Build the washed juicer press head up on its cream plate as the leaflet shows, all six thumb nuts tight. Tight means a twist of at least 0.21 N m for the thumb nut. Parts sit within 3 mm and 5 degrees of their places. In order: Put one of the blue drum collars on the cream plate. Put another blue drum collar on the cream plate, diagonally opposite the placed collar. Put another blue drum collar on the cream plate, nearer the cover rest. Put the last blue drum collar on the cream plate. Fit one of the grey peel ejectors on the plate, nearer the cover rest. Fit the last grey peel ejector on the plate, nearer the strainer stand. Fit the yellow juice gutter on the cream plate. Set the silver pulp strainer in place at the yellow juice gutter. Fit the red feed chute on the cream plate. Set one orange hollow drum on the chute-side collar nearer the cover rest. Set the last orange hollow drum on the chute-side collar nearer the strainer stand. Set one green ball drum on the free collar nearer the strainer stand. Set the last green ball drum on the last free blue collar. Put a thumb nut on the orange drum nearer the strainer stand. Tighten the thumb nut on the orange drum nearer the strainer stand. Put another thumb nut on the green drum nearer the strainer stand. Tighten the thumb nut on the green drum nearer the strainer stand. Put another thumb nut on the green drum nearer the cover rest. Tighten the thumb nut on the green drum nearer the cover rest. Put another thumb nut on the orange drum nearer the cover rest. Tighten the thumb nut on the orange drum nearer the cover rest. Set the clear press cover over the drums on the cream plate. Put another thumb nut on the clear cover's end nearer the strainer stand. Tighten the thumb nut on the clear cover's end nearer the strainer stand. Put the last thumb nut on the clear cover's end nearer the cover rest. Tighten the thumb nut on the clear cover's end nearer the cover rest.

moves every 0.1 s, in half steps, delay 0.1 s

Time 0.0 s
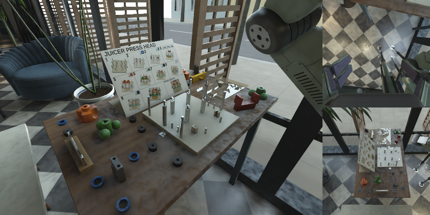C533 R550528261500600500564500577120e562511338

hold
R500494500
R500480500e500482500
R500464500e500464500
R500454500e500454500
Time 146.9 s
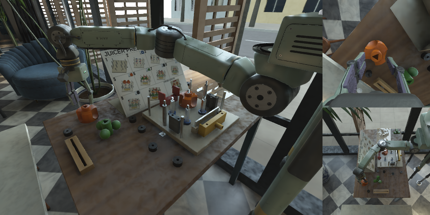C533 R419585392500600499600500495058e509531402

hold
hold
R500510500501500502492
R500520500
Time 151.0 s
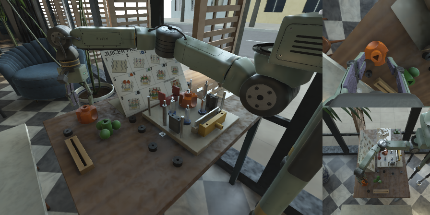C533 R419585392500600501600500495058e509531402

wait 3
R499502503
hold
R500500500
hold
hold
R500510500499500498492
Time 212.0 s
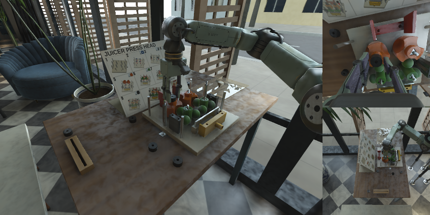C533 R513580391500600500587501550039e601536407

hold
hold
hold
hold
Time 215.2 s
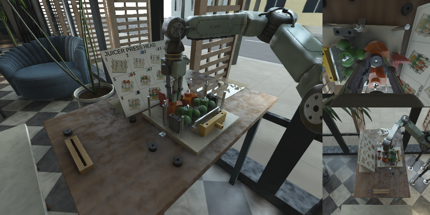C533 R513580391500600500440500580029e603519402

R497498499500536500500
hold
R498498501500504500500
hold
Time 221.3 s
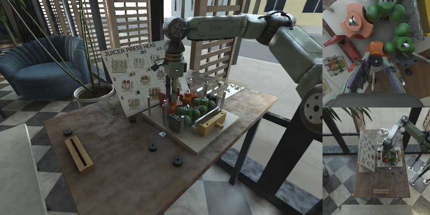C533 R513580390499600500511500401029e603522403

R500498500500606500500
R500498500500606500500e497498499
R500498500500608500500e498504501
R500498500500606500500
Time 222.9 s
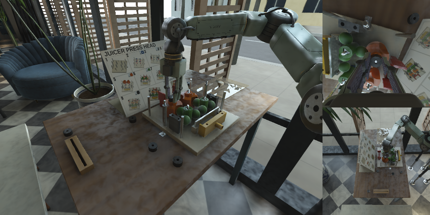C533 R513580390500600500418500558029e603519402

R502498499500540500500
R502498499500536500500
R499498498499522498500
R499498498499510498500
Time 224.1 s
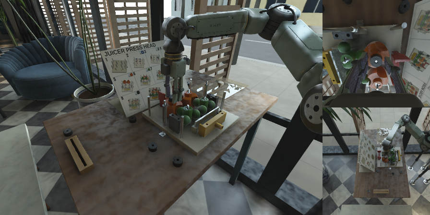C533 R513580390500600500438500579044e603516401

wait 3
R500502500
hold
R500502500
hold
hold
R500486500
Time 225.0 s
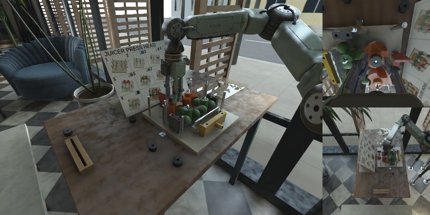C533 R513580390500600500438500579044e603517401

R499472498500496500509
R497456493500484500500
R492450484500468500500e489512505
R488454475500446500500e478534514
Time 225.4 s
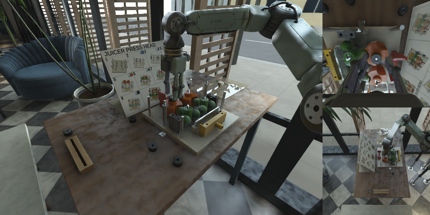C533 R513575390500600500434500575050e603515401

R485468467500430500500e473530513
R485476463500424500500e469516505
R484482461499422498500e468506502
R482486462499422498500e471498498
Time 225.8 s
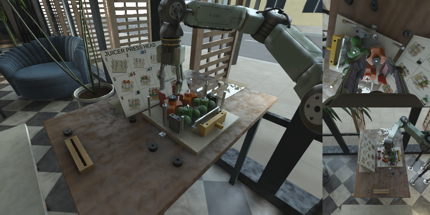C533 R510567383499600500407500537053e597520403

R482490462500424500500
R485494463500424500500
R485496463500422500500
R483498464500422500500
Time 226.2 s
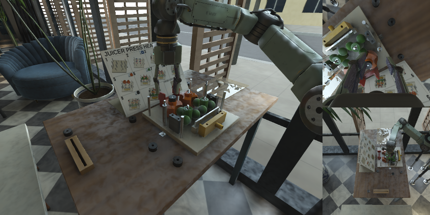C533 R506564375500600500402500479053e591521403

R483500464500424500500
R484504461500422500500e466512498
R484506461500424500500e468510497
R483508464500424500500e474492492
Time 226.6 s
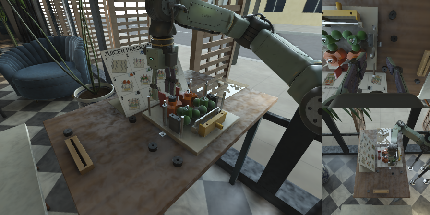C533 R503564367500600500430500428053e583524402

R483512464500424500500e476490491
R483516464500424500500e471506494
R485520463498424501500e466526498
R484526461498424501500e467520495
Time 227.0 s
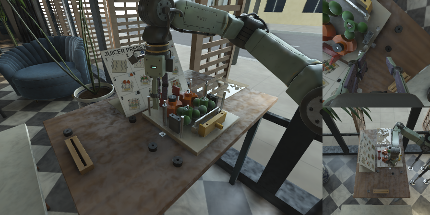C533 R499567358500600501481501402053e577524401

R485532463500424500500e474502492
R483546464500424500500e471514494
R484558465500426500500
R488568470498440501500
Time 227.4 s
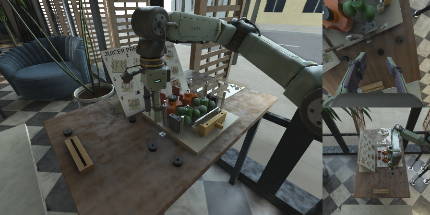C533 R496574350500600501538501408053e570527400

R493570479498458501500
R495564489500474500500
R497552495500488500500
R499540498
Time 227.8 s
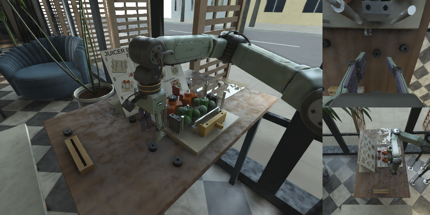C533 R494589346500600500567500426053e565536400

R500530500
R500516500
hold
R500502500
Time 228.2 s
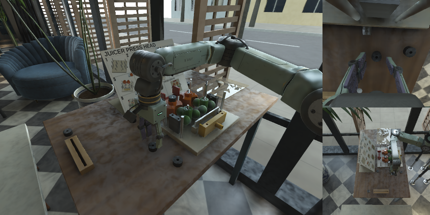C533 R494596345500600500569500427053e565540401

hold
R500500500
hold
R500500500500500500492
R500504500500498500500
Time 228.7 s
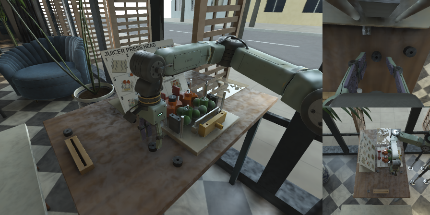C533 R494596345500600500568500427053e565540401

R500508500500494500500
R500510500500486500500
R500512500500482500500
R502520499500486500500
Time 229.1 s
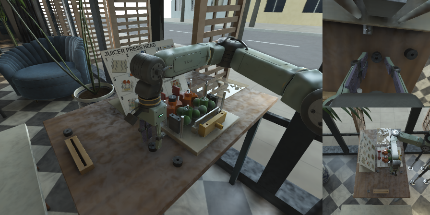C533 R494598345500600500574500432045e565541401

R502526499500492500500
R500522500
R500512500
R500506500
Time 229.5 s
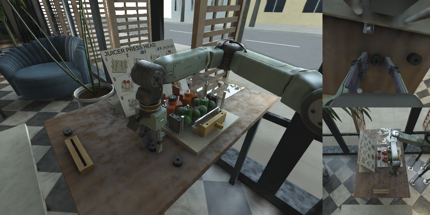C533 R494602345500600500577500436045e565543401

hold
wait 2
R500498500500500500475
hold
R500500500
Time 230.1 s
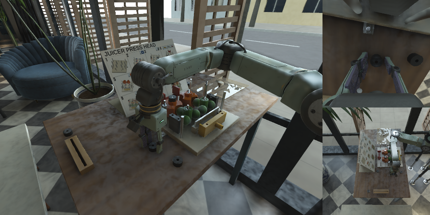C533 R494603345500600500577500436045e565543401

hold
hold
hold
hold
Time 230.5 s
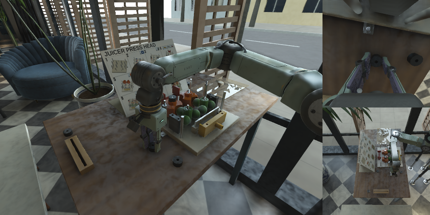C533 R494603345500600500577500436030e565543401

hold
R500498500
R500494500
R500486500
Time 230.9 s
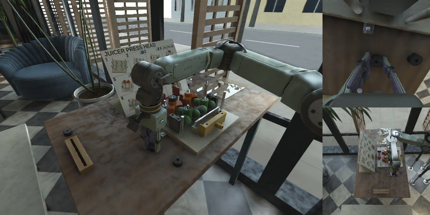C533 R494602345500600500577500436030e565543401

R500478500
R500476500
R500482500
R500490500
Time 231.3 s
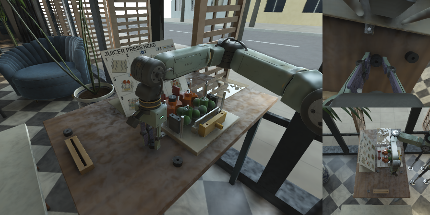C533 R494598345500600500577500436030e565541401

hold
hold
hold
R500486500
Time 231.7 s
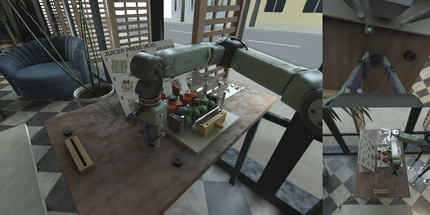C533 R494597345500600500577500436030e565541401

R503470501500498500500
R511446510500488500500
R522430519500476500500
R534428531500462500500
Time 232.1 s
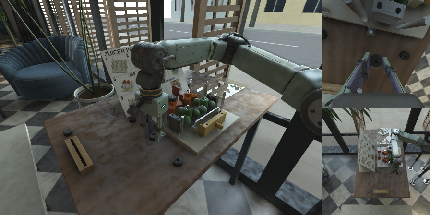C533 R495589347500600500581500441030e566538401

R545434541500452500500e557472514
R549448546499446498500e565468512
R553458548501442497500e570466510
R551472545501444497500e570474508
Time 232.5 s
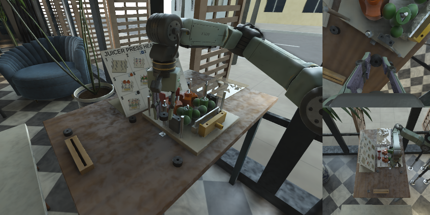C533 R505575355499600500597501474030e579531403

R549478546500444500500e567488507
R546484543500448500500e565486503
R543490540499452498500e560488501
R540494534501456497500e551496501
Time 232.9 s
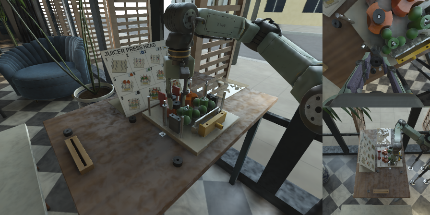C533 R516571365499600500599501514030e594527405

R537498533502458499500e554490497
R533502529500464500500e547494496
R530506526499468498500
R523512520500474500500
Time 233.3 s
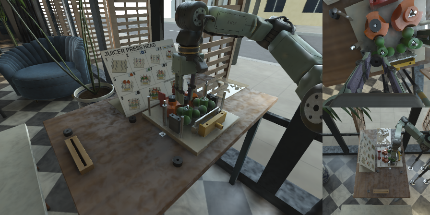C533 R524571372500600500590500543030e605526405

R516514515500480500500
R510516508500488500500e513504499
R504516505e512492497
R501514502e508482494
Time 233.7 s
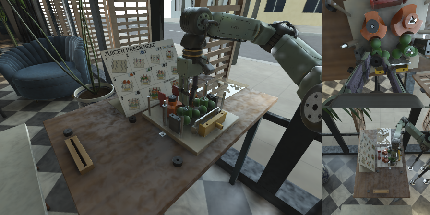C533 R527574374500600499584501555030e610530405

R500510500500500500500e506482495
Re503490497
R500500500
hold
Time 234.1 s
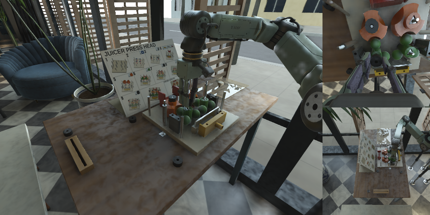C533 R527576375500600500584500555030e612526404

hold
R500506500
R500510500
R500512500
R501514502502500499500
